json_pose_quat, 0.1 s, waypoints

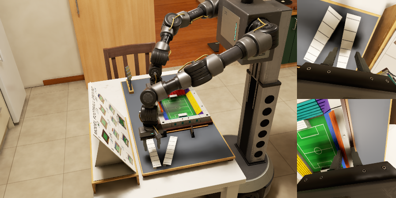R 559 49 120, 0 0 -100, 100 0 0, 27. L 655 372 83, 0 0 -100, 100 0 0, 54. Base. Camera 816 1438 1090, -12 -82 -56, -98 19 -6
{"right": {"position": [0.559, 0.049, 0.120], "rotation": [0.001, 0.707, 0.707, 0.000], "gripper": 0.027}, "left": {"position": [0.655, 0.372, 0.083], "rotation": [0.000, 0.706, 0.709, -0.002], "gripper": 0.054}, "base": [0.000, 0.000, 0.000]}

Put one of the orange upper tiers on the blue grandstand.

{"right": {"rotation": [-0.001, 0.710, 0.705, -0.001], "gripper": 0.000}, "left": {"position": [0.655, 0.372, 0.084], "rotation": [0.000, 0.707, 0.707, -0.001]}, "base": [0.000, 0.000, -0.001]}
